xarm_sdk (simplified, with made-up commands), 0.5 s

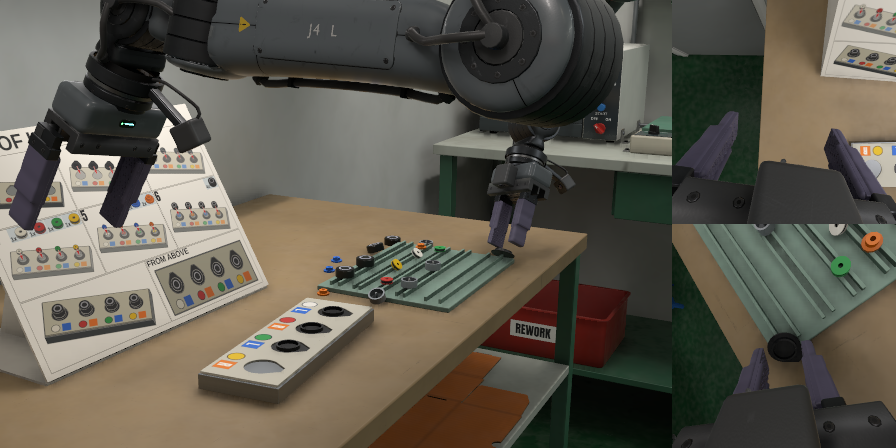R 161 -496 38, 0 55 -84, 87 -41 -26, 37. L 326 295 228, 42 11 -90, -12 -98 -18, 94. Base. Camera -307 916 430, 47 -85 -24, -87 -49 0
right.set_servo_cartesian([160.9, -496.0, 38.1, -162.5, -28.7, 56.3])
right.set_gripper_position(337)
left.set_servo_cartesian([326.1, 294.6, 227.6, -168.8, -23.6, -11.4])
left.set_gripper_position(850)
base.move(0.0, 0.0, 0.0)

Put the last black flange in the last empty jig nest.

right.set_servo_cartesian([160.8, -489.6, 26.8, -162.2, -28.7, 56.2])
left.set_servo_cartesian([325.9, 294.6, 227.6, -168.9, -23.5, -11.3])
base.move(-0.1, -0.1, 0.0)
